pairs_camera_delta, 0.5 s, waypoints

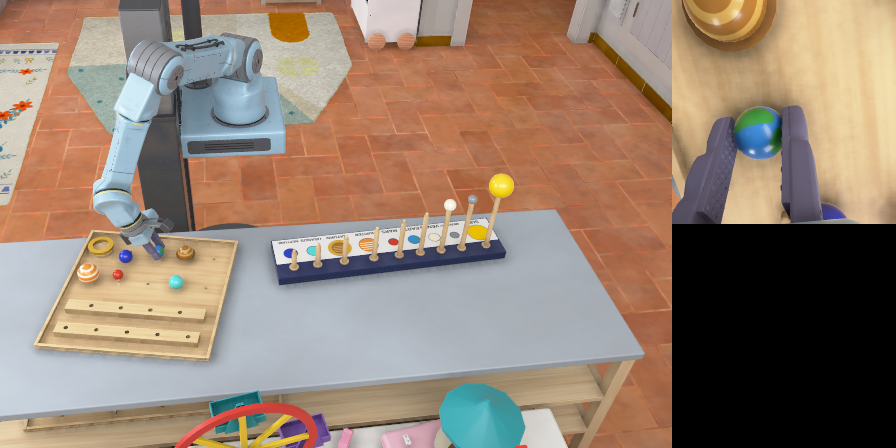R -449 75 1683, 37 72 59, -5 65 -76, 29. Camera 1199, 5 -76 -65

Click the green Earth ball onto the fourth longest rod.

position x=+8 y=-21 z=-17 grip=-29
